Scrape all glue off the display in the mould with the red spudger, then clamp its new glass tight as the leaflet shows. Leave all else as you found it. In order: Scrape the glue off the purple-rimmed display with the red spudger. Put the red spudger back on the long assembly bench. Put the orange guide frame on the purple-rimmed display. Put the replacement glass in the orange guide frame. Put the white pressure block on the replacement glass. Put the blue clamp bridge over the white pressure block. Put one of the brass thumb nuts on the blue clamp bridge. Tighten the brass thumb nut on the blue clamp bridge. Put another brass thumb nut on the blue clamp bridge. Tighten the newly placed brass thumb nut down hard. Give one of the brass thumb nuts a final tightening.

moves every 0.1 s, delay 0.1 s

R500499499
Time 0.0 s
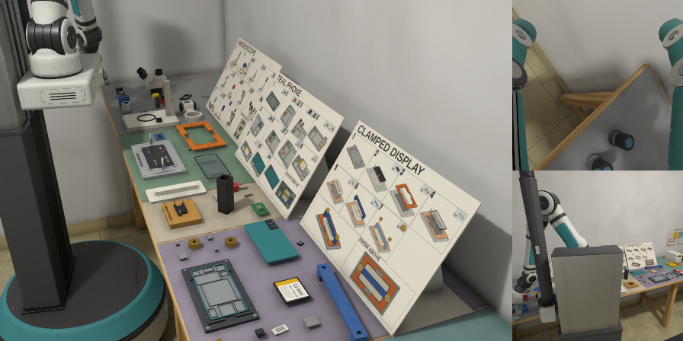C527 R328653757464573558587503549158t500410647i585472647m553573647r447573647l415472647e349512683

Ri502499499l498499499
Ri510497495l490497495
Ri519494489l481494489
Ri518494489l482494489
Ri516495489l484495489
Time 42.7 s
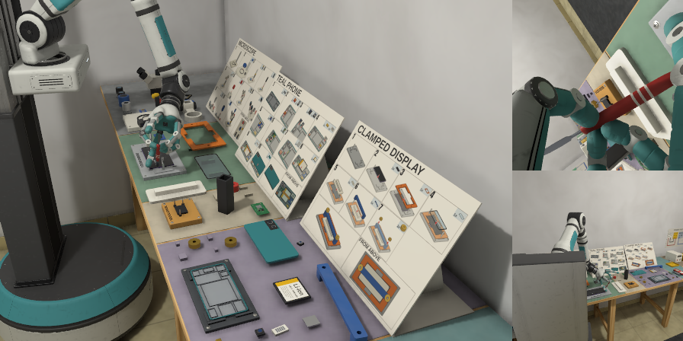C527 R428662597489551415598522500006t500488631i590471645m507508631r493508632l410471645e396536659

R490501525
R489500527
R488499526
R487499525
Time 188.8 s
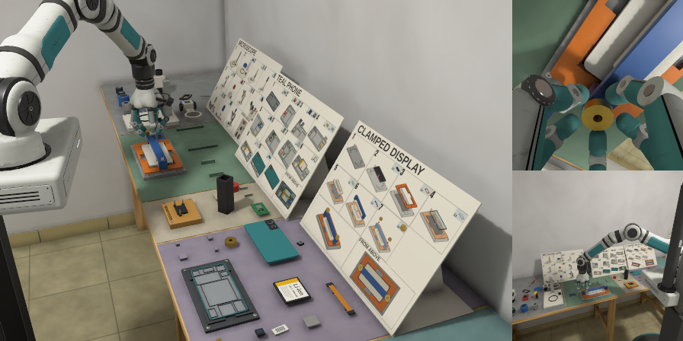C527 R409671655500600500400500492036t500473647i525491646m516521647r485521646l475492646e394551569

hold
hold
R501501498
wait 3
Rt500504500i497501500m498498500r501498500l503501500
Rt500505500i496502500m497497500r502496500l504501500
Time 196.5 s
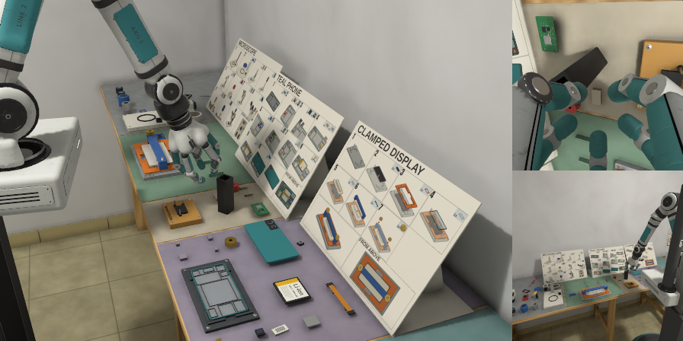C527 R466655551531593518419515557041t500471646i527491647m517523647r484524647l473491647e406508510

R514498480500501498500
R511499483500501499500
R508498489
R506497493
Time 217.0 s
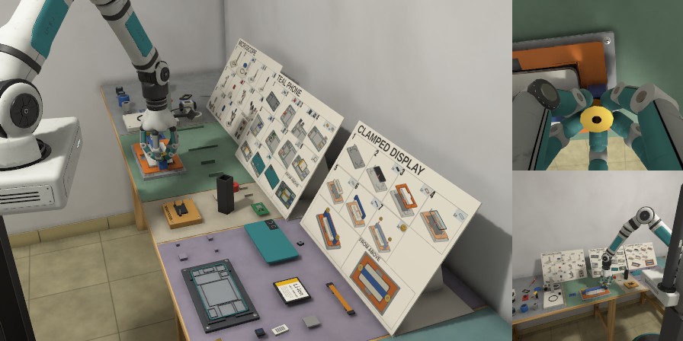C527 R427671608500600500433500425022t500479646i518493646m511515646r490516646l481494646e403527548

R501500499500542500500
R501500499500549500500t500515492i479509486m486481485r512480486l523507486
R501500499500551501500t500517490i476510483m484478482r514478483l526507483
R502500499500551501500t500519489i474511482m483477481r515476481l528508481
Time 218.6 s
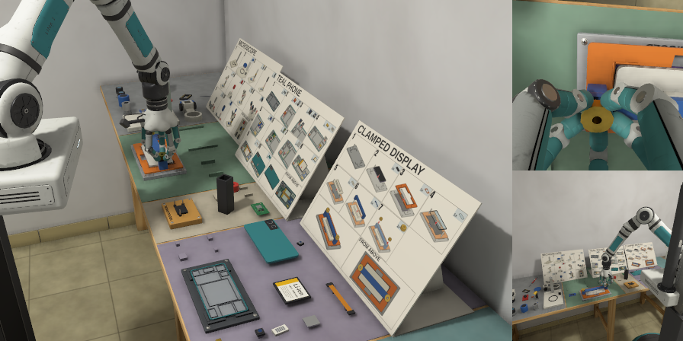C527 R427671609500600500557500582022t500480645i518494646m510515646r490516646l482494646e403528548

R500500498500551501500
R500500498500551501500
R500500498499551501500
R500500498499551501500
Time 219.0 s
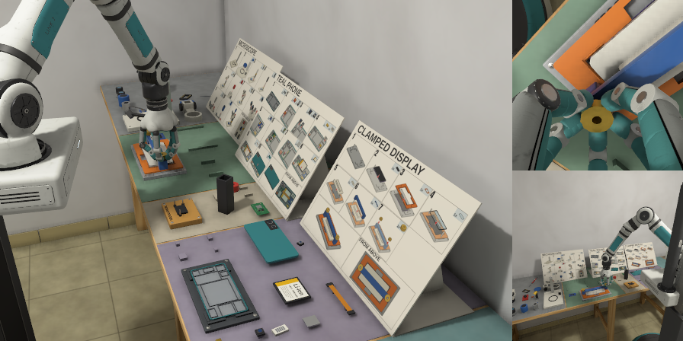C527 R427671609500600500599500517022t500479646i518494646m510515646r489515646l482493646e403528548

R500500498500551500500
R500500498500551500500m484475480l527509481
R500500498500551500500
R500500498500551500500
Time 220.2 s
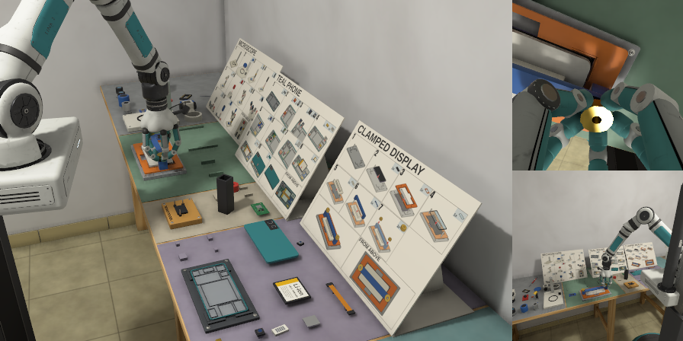C527 R427671608500600500480500402022t500479646i518494646m510515646r490515646l482494646e403528549

Rt500513493i483508490m489481487r509481488l520507488
Rt500510495i488506493m492486492r507486492l514505492
Rt500503499i496502498m497496498r502496498l504502498
Rt500500499i500500499m499500500r500501500l500501500
Rt500500499m500500499l499500500
Rt500500499i500500499m500500499r500500499
Rt500499499m500500499r500500499l500500499
Rt500497500i503499500m502502500r498502500l497499500
Rt500496500i503499500m502502500r498502500l497499500
Rt500498501r498502500l497499500
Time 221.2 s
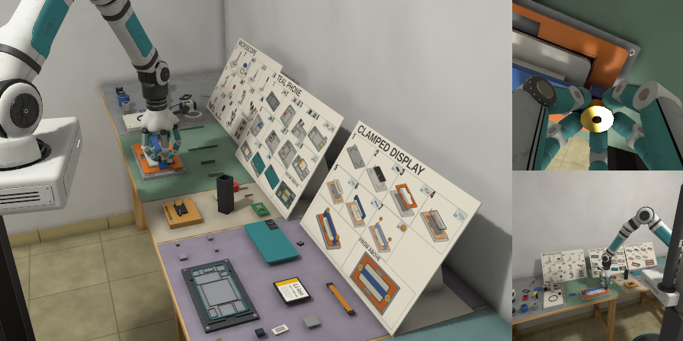C527 R427671608500600500480500402028t500476645i521493646m512517647r488518646l479493646e403528549

Ri503499500m503503500r497503500l498499500
R501500499500497501500m502503500l498499500
R501500499500486501500
R501501499500474500500
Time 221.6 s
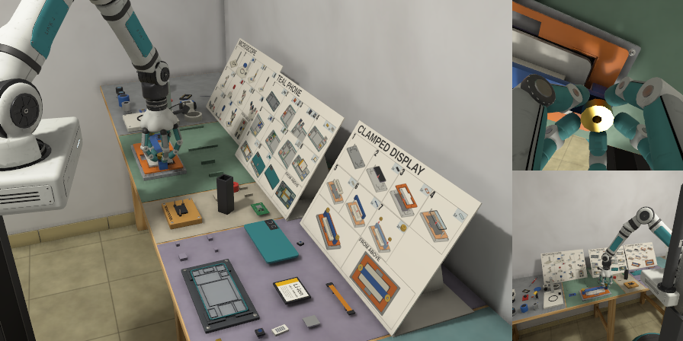C527 R427671608500600500482500402035t500474646i524492646m515520647r485521646l476492646e403528548

R501501499500462500500
R501501499501453500500
R501501499501449500500
R501500499500449500500
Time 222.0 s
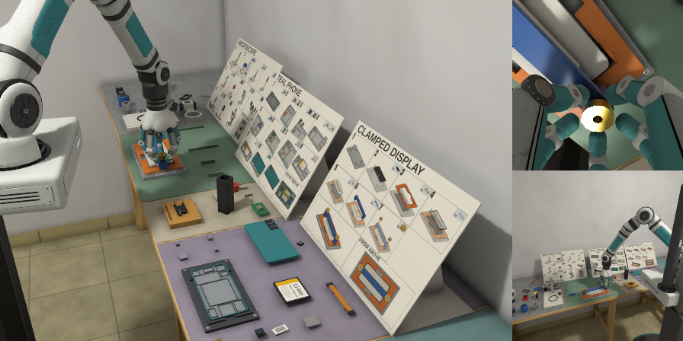C527 R427671608500600500537500407036t500474646i525492646m515521647r485521646l475492646e403528549

R501500499500449500500
R501501499500449500500
R501501499500449500500
R501500499500449501500
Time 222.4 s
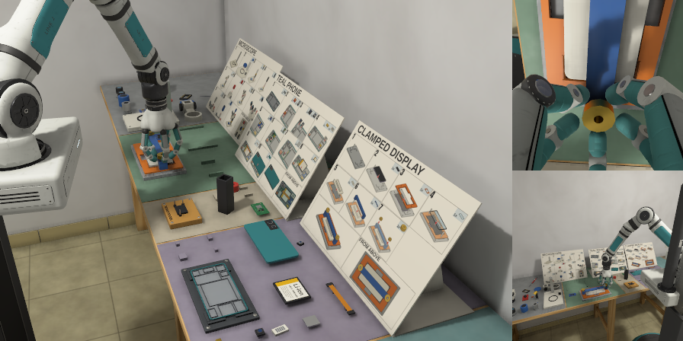C527 R427671608500600500592500461036t500474646i525492646m515521647r485521646l475492646e403528549

R501500499500449501500
R502501499500449500500
R501501499501450500500
R501500499500450500500
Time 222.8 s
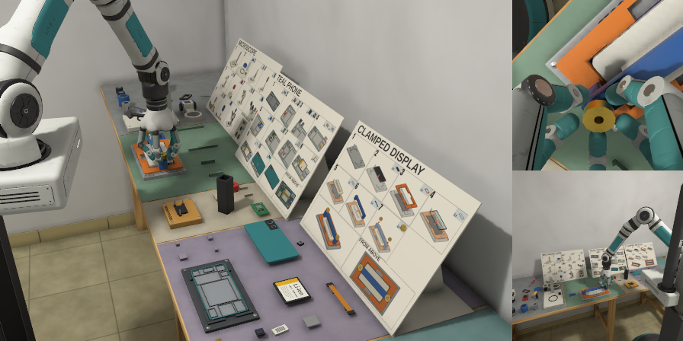C527 R427671608500600500593500538036t500474646i525492646m515521647r485521646l475492646e403528549

R501500499500449500500
R501501499500449500500
R501501499500449500500
R501501499500449500500
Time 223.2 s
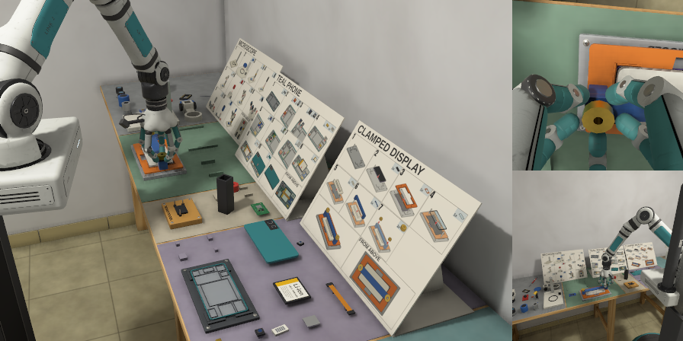C527 R427671608500600500539500592036t500474646i525492646m515521647r485521646l475492646e403528548

R501500499500449501500
R501500499500449501500
R502501499500449500500
R501501499501449500500
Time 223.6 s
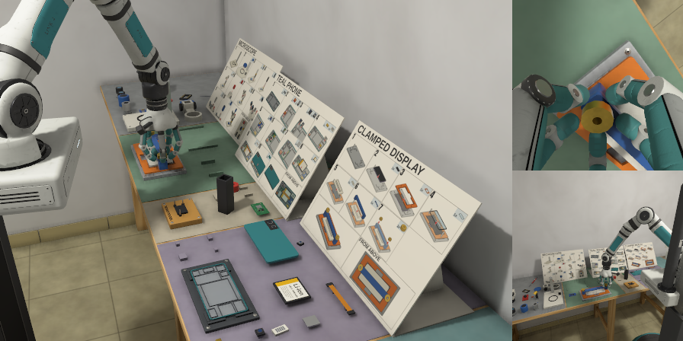C527 R427671608499600500462500593036t500474646i525492646m515521647r485521646l475492646e403528548

R501501499501449500500
R501500499500449500500
R501500499500449500500
R501501499500450500500
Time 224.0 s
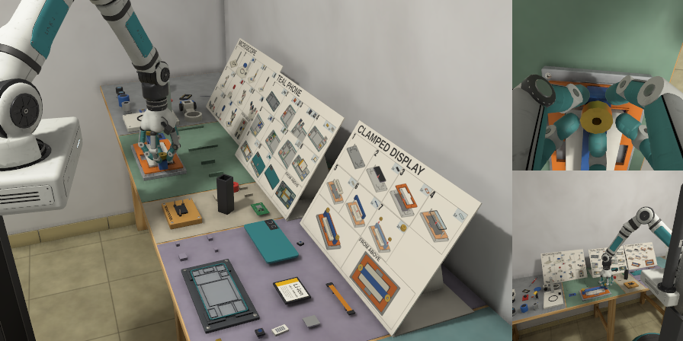C527 R427671608500600500408500538036t500474646i525492646m515521647r485521646l475492646e403528548

R501501499500450500500
R501500499501449500500
R501500499501449500500
R501501499500456500500
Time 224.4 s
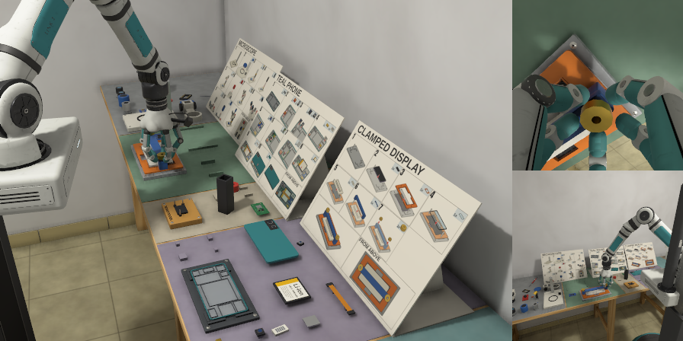C527 R427671608500600500408500462036t500474646i525492646m515521647r485521646l475492646e403528548

R501501499500466500500
R501501499500480500500
hold
hold
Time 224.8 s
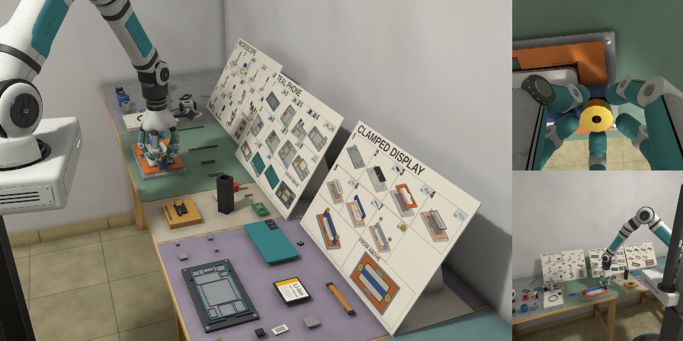C527 R427671608500600500439500421036t500474646i525492646m515521647r485521646l475492646e403528549

Rm499499500
Rt500504500i497501500m497496500r502497500l504501500
Ri496502500
Rt500504500m497495499r502496500l504502500
Rt500504500i496502500m497495500r503496500l504502500
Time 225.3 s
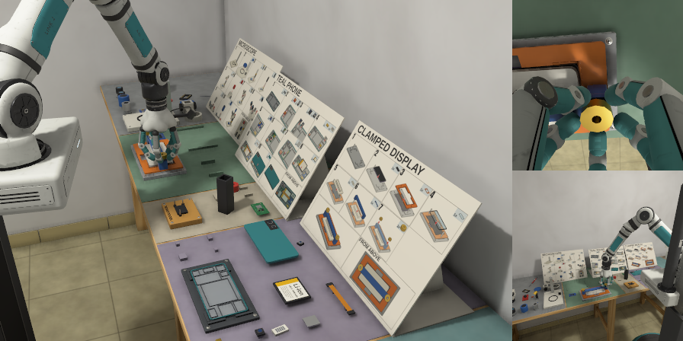C527 R427671608500600500439500421031t500477646i523492646m513519647r486520646l477492646e403528549

Rt500499500i496501500m497496500r503496500l505502500
R501500499t500499500i496501500m500501500r503496500l500500499
Ri500499500m500501499r503496500l500500499
Rt500507497i491503495m493491494r505493495l510503495
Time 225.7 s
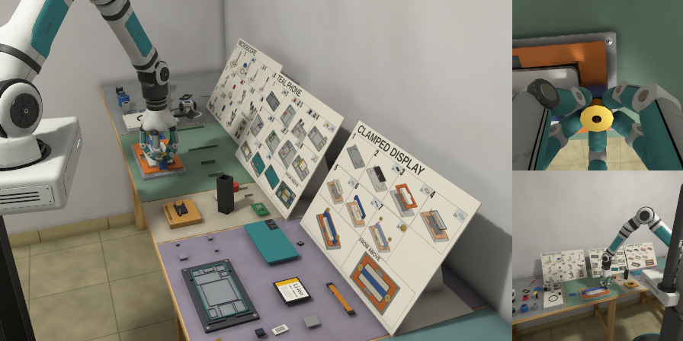C527 R427671608500600500439500421026t500477647i520494647m512516648r488516647l479493647e403528548

Rt500515493i481506488m487481488r511485488l521507489
Rt500522488i472509481m482475480r517477480l530510481
R502500499500510500500i472509481m482476481l529509481
R502500499500523500500
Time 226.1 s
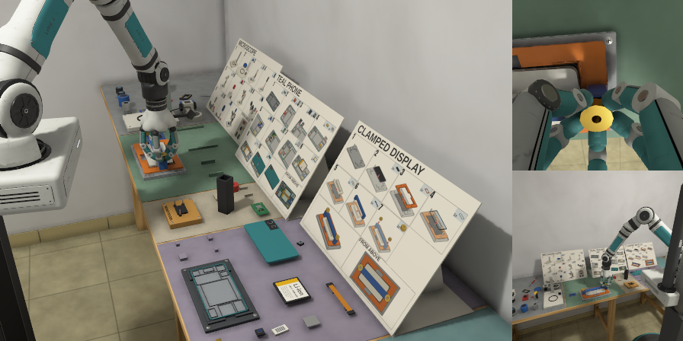C527 R427671608500600500439500421021t500479646i519494646m511514646r489514646l481495646e403528549

R502500499500536501500i473508482l529507481
R502500499500546501500
R502500499500550500500
R501500499500551500500
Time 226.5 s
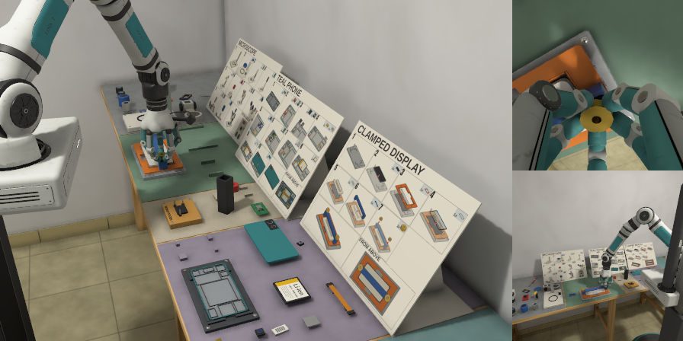C527 R427671608499600500408499461021t500480646i518495646m511515646r489514646l481495646e403528549

R502500499500551500500i473507482m481476480l529506481
R502500498500551500500
R502500498500551500500
R502500498500551500500
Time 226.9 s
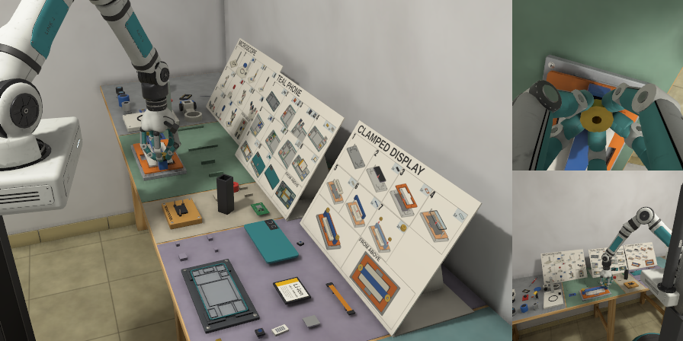C527 R427671609500600500407500538021t500480646i518495645m511515646r489514646l481495646e403528549

R502500498499551501500i473506482r518479482
R502500498499551501500
R501500497500551500500
R501500497500551500500
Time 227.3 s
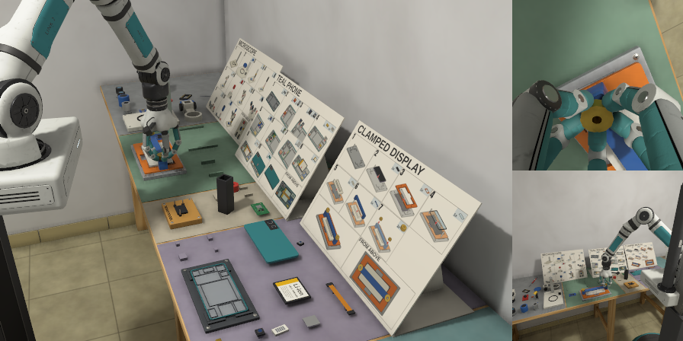C527 R427671609500600500461500592021t500480646i518495646m511515646r489514646l481495646e403528549

R501500497500551501500
R501500497499551501500
R501500497499551500500
R500500497500551500500
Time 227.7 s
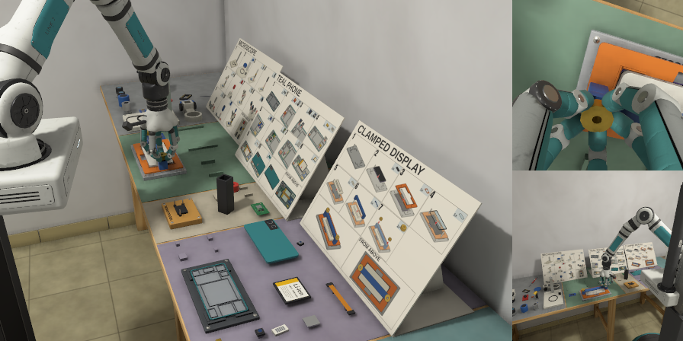C527 R427671609500600500538500592021t500480646i519495646m511515646r489514646l481495646e403528549

R500500497500551500500
R500500497500551501500
R500500498500551501500i473505482m480476479r517480482l529505481
R500500498499551501500
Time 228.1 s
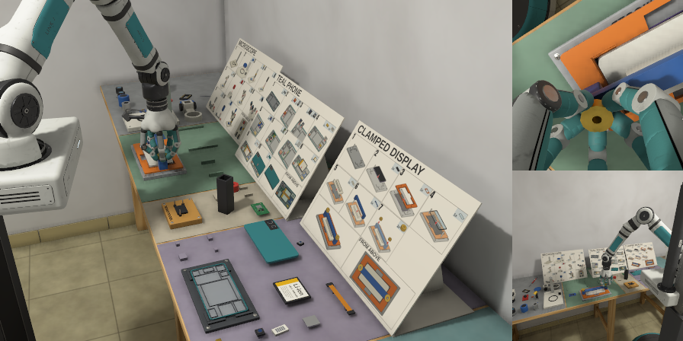C527 R427671609500600501592500538021t500480646i519495646m511515646r489514646l481495646e403528549

R500500498499551500500
R500500498500551500500
R500500498500551500500
R500500499500551501500
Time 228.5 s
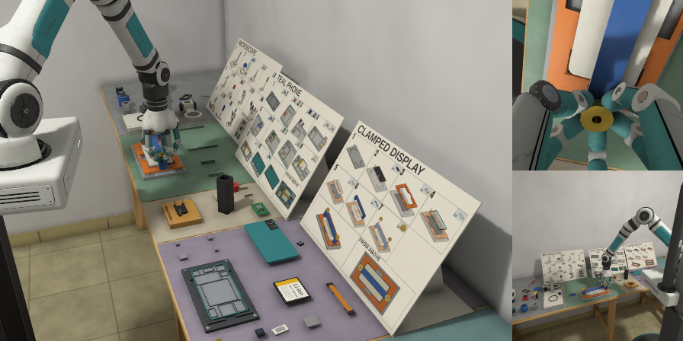C527 R427671608500600500592500461021t500480646i518495646m511515646r489514646l481495646e403528549

R500500499500550501500
R500500499500551500500
R500500499500551500500t500520488i473505483m479477479r517481484
R500500499500546500500
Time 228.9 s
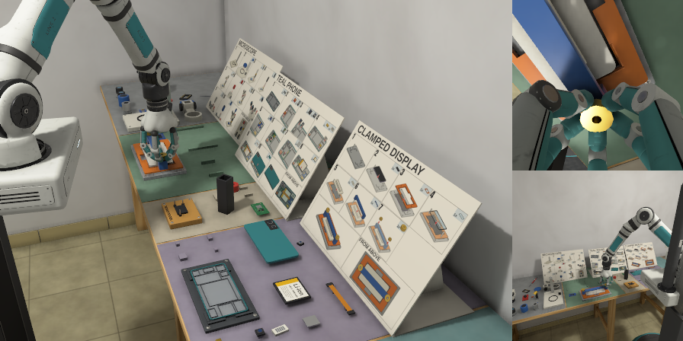C527 R427671608500600500538500407021t500480646i518495646m511515646r489514646l481495646e403528549

R500500499500537500500
R501500499500524500500
R501500499500511501500
hold
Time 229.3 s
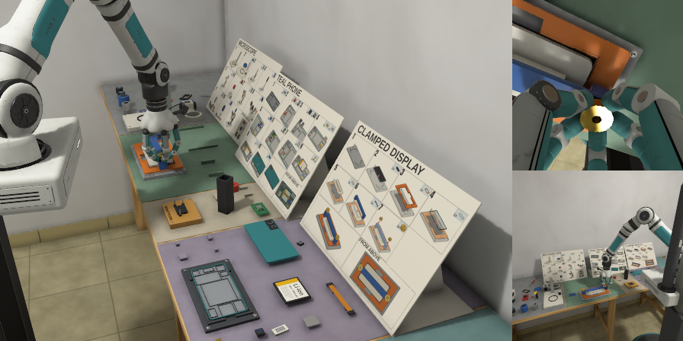C527 R427671608500600500483500402021t500480646i518495646m510515646r489514646l481495646e403528549

R501500500500500500500
hold
hold
Rt500510495i486503493m488487491r509490493l516503492
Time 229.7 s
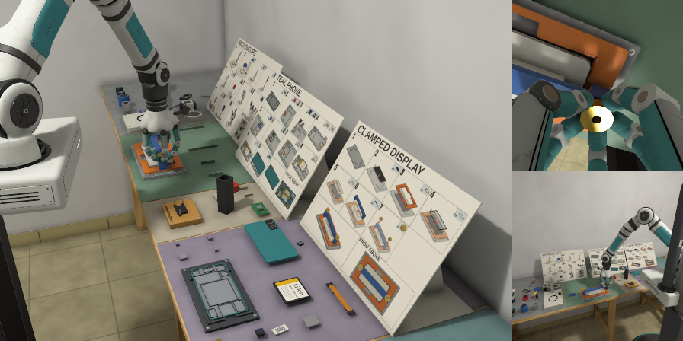C527 R427671608500600500480500402021t500480646i519495646m510515646r489514646l481495646e403528549

Rt500501500i499500500m500499500r500499500l501500500
R501500499t500499500i501500500m500501500r500501500l499500500
hold
Rt500499499i500500499m500500499r500500499l500500499
Ri500499499m500500499r500500499l500499499
Rt500496499i503498499m502503499r498503499l497498499
Ri504498500l496498500
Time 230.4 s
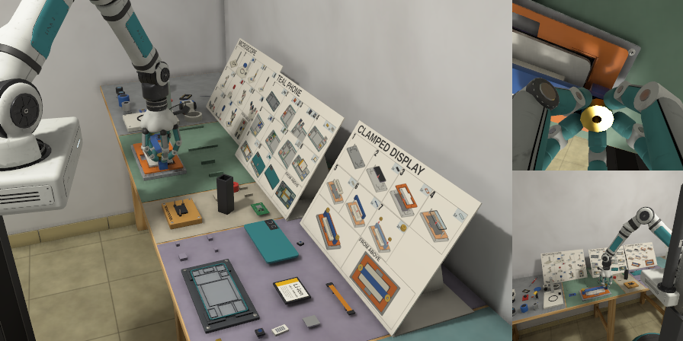C527 R427671608500600500480500402026t500477646i521494646m512517647r488516646l479494646e403528549

Rt500498500i503499500l497499500
Rm502503501r498503501
R501501499500493500500t500500501i501499501
R501501499500481500500t500499501l500499501
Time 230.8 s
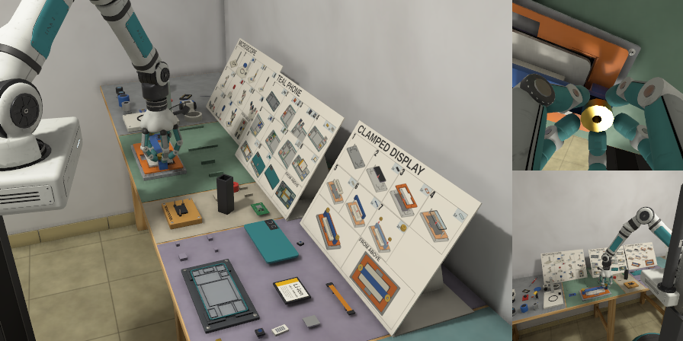C527 R427671608500600500480500402033t500474646i524493646m514520646r486519646l475493646e403528549

R501500499500468500500
R501500499500457500500
R501501499500451501500
R501501499500449501500
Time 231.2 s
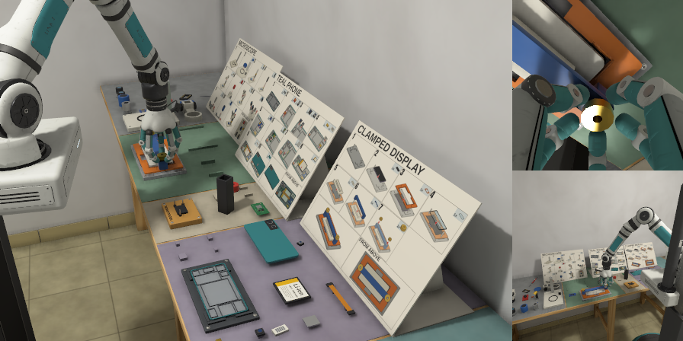C527 R427671608500600500526500403036t500474646i525492647m515521647r485521646l475492647e403528549

R502500499501449500500
R501500499501449500500
R501501499500449500500
R501501499500449500500
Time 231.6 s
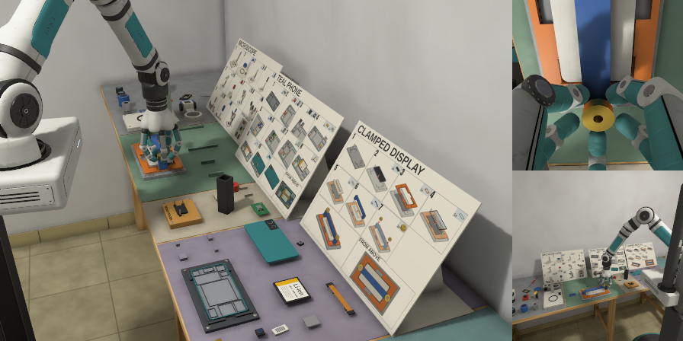C527 R427671608500600500587500450036t500474646i525492647m515521647r485521646l475492647e403528549

R501500499500450500500
R501500499500450500500
R501501499500449501500
R501501499500449501500
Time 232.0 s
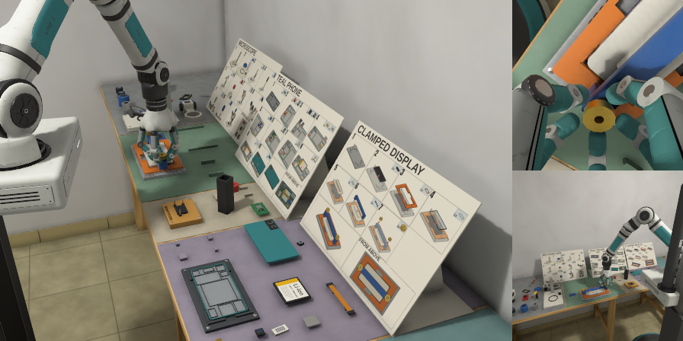C527 R427671608500600500597500526036t500474646i525492647m515521647r485521646l475492647e403528549

R502501499500449500500
R501500499500449500500
R501500499500449500500
R501501500501449500500
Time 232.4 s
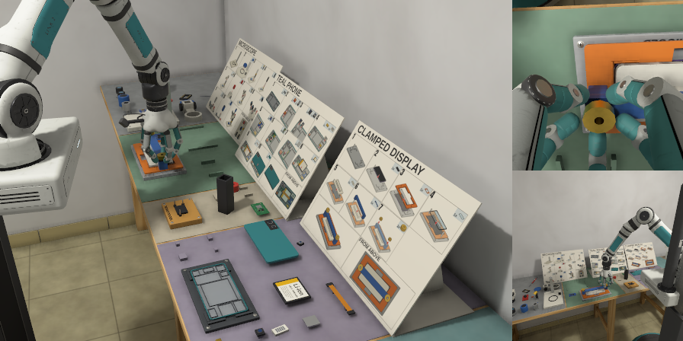C527 R427671608500600500550500587036t500474646i525492647m515521647r485521646l475492647e403528549

R501501499500449500500
R501501499500449500500
R501500499500449500500
R501500499500449500500
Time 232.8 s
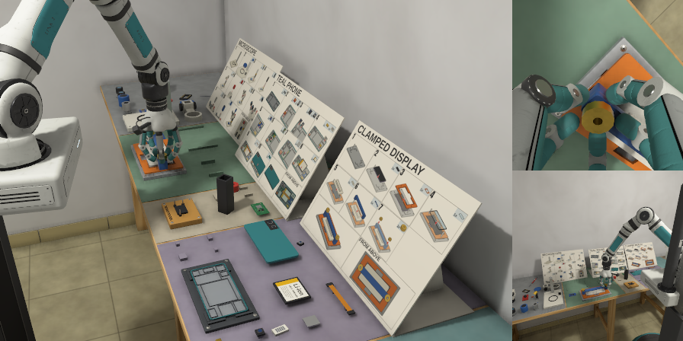C527 R427671608500600500473500596036t500474646i525492647m515521647r485521646l475492647e403528549

R501500499500449500500
R501501499500450500500
R501501499500450500500
R501501499500449501500
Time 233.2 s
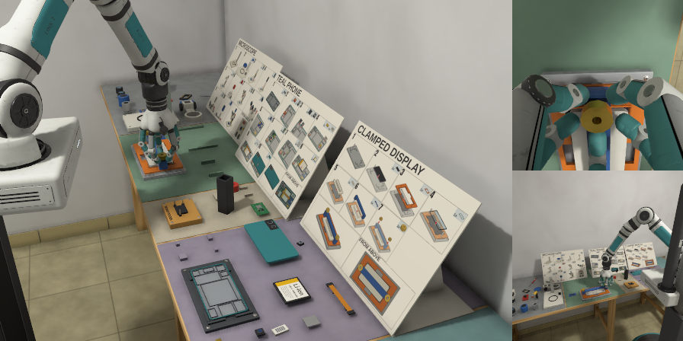C527 R427671608500600500413500549036t500474646i525492647m515521647r485521646l475492647e403528549

R501500499500449501500
R501500499501449500500
R501501499501449500500l499500500
R501501499500452500500
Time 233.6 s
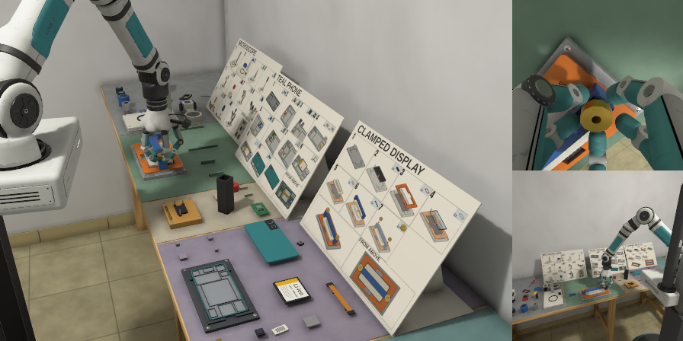C527 R427671608500600500404500473036t500474646i525492647m515521647r485521646l475492647e403528549

R501501499500460500500
R501500499500471500500
R501500499500486500500
hold
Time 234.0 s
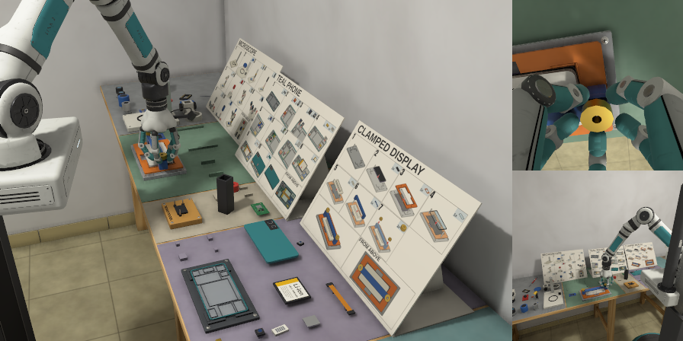C527 R427671608500600500437500423036t500474647i525492647m515521647r485521646l475492647e403528549

hold
Rt500502500i497501500m499498500r501499500l503501500
Rt500505500i495502500m497496500r503497500l505502500
Ri495502500l505502500
Rt500505500i495502500m497495500r503496500l506502500
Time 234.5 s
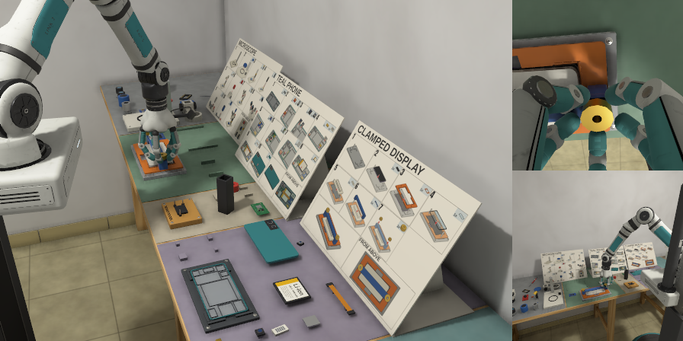C527 R427671608500600500439500421033t500476647i523493647m514520647r486520646l477492647e403528549

Rt500500499i494502500m497495500r502496500l506502500
Rt500499499i499500499r502496500l506502499
Rt500503499i495501498m498497498r502497499l504501498
Rt500512495i484505491m491488491r508488492l515505491
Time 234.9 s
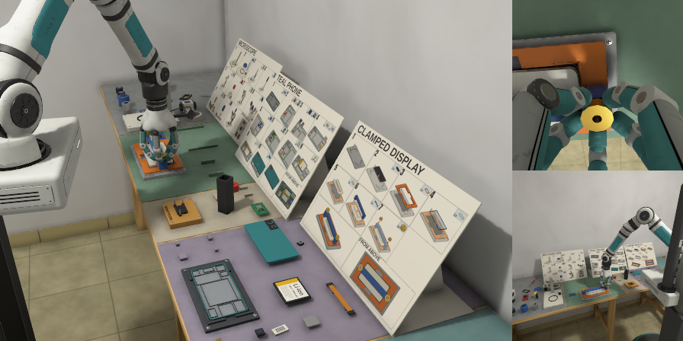C527 R427671608500600500439500421026t500477646i521493648m512516648r488517647l481493648e403528549

Rt500518492i476508486m487482486r513482487l523508485
Rt500516492i478508486r512483487l522508486
R501501499500503500500i478508486l522507486
R501500499500514500500t500515492m488482487r511482487
R501500499500528501500t500516492i478508486r511481487l523507486
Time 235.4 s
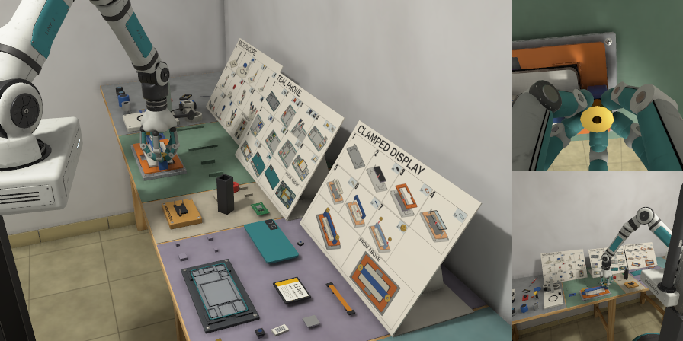C527 R427671608500600500437500422022t500480646i518494647m511515646r490516646l482494647e403528549

R501500499500540501500t500516491i477509485m487481486l524507485
R501500499500548500500t500518490i475510483m485479484r513478484l526508483
R501500499500551500500t500520488i472510481m484477482r514476482l529509480
R501500499500551500500i472510480m484477481r515476481
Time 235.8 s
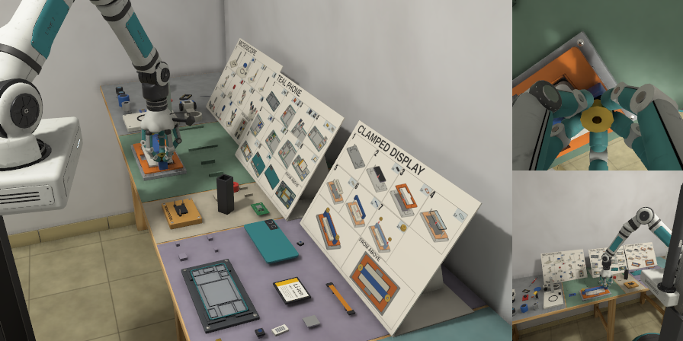C527 R427671608500600500405500468022t500480646i518494647m510515646r490516646l482494647e403528549

R501500499500551500500
R501500499500551500500t500520488i473511480
R501500498500551501500
R501500498500551501500
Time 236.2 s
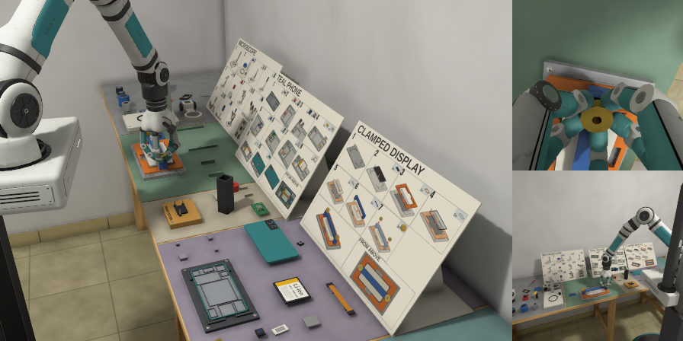C527 R427671608500600500411500545022t500480646i518494646m510515646r490516646l482495647e403528549

R501500498500551501500
R501500498500551500500
R501500498499551500500t500520488i473510481r514475481
R501500498499551501500
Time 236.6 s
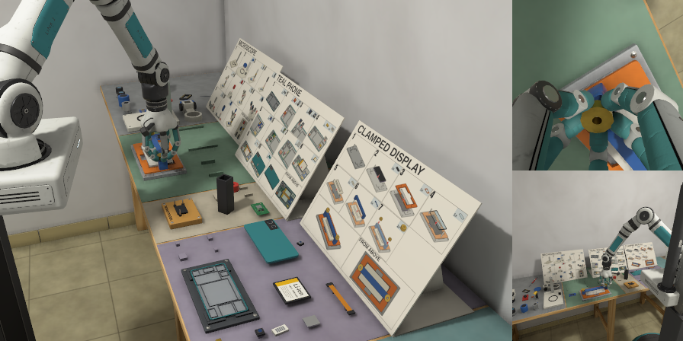C527 R427671608500600501469500595022t500481646i518494646m510515646r490516646l482495647e403528549

R501500498500551501500
R501501498500551501500i473512481l530504480
R501501498500551501500r513474481l531498480
R501500498500551501500i474514480l532493480
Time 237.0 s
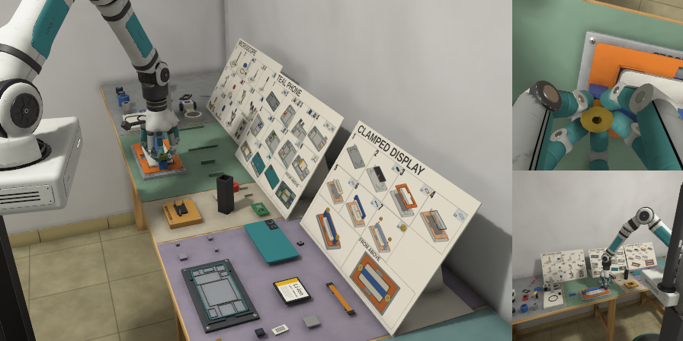C527 R427671609500600500545500589022t500480646i518493646m511514646r490516646l480502646e403528549

R501500498500551500500
R500500498500551500500
R500501498500551501500
R500501498500552501500
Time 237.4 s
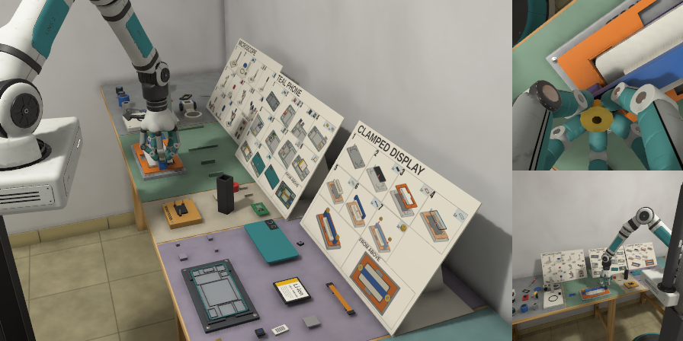C527 R427671609500600500595500531022t500480646i518494646m510515646r489516646l481498646e403528549

R500500498499551500500
R500500498500551500500t500521487i474513481m484478483l532494481
R500501498500552500500
R500501498500551500500
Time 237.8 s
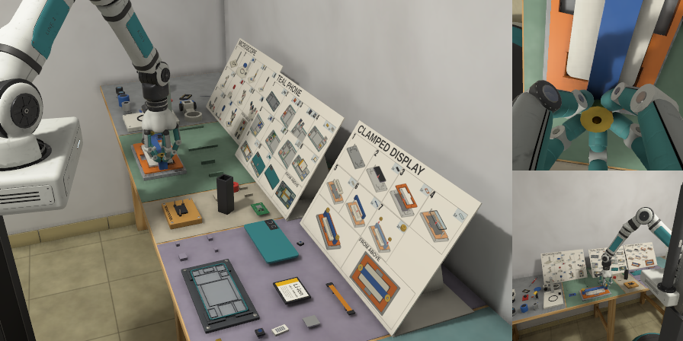C527 R427671608500600500589500455022t500480646i518494646m510515646r489516646l481497646e403528549

R500500498500551500500i474513481m485477482l530500481
R500501498500551501500
R500501499500550501500t499522487i473510482m487476483r516477482l529504481
R501500499500543500500t499520489i474503484m493476486r517484486l523511485
